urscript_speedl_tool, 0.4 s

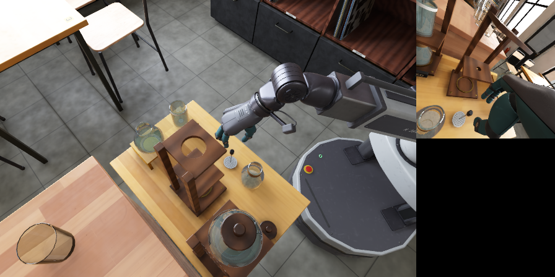R 65 629 332, 0 100 0, -98 0 -20, 40, tips 15 19 122, 23 74 123, 6 74 123, -8 31 78, -19 32 70. Base. Camera 789, -2 88 47, 100 2 0

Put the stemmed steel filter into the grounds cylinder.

speedl(in_tool([-0.002, -0.003, 0.071, 0.02, -0.01, 0.02]), a=5)
rq_move(145)
set_thumb([0.000, -0.002, 0.001])
set_index([0.000, 0.008, 0.000])
set_middle([0.000, 0.007, 0.001])
set_ring([0.000, 0.000, 0.000])
set_little([0.000, 0.000, 0.000])
set_base([0.000, 0.000, 0.000])
